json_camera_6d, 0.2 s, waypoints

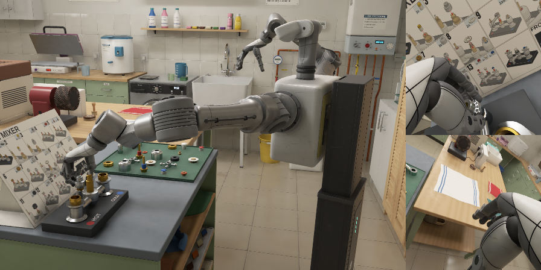R 228 -323 1905, -2 96 28, -86 -16 49, 104, tips 9 -10 133, 25 112 135, 7 113 135, -11 113 131. L -400 152 1291, -4 95 31, 100 5 -2, 22, tips 15 -31 134, 25 -66 135, 7 -72 135, -11 -43 69. Base. Camera 1464, 2 -96 -28
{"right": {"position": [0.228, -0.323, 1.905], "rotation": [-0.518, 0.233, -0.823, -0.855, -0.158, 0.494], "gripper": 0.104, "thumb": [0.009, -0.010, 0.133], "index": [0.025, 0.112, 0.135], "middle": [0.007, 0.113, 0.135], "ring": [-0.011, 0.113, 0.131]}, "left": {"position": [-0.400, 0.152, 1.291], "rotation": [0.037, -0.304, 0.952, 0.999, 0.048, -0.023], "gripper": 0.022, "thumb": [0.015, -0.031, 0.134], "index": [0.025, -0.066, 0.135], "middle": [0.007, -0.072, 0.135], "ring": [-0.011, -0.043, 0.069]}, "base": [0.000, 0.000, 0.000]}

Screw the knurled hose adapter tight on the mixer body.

{"right": {"position": [0.228, -0.323, 1.906], "rotation": [-0.518, 0.233, -0.823, -0.855, -0.159, 0.494], "gripper": 0.104, "thumb": [0.009, -0.010, 0.133], "index": [0.025, 0.112, 0.135], "middle": [0.007, 0.113, 0.135], "ring": [-0.011, 0.113, 0.131]}, "left": {"position": [-0.399, 0.152, 1.289], "rotation": [0.408, -0.280, 0.869, 0.912, 0.157, -0.378], "gripper": 0.006, "thumb": [0.017, -0.059, 0.124], "index": [0.023, -0.053, 0.130], "middle": [0.006, -0.058, 0.130], "ring": [-0.011, -0.043, 0.066]}, "base": [0.000, 0.000, 0.000]}
